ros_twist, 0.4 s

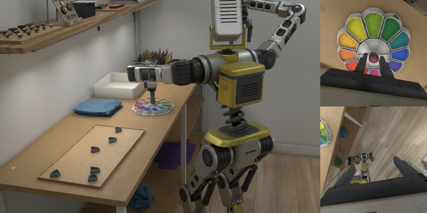R 340 -317 1154, 0 0 -100, 0 -100 0, 110. L 546 120 831, 0 0 -100, -86 50 0, 35. Base. Camera -1305 1032 1588, 83 -43 -36, -47 -88 -2

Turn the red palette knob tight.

right_twist: {linear: {x: 0.000, y: 0.000, z: 0.000}, angular: {x: 0.00, y: 0.00, z: 0.00}}
right_gripper: {position: 0.110}
left_twist: {linear: {x: 0.000, y: 0.000, z: -0.001}, angular: {x: 0.00, y: 0.00, z: 1.95}}
left_gripper: {position: 0.035}
cmd_vel: {linear: {x: 0.000, y: 0.000}, angular: {z: 0.000}}
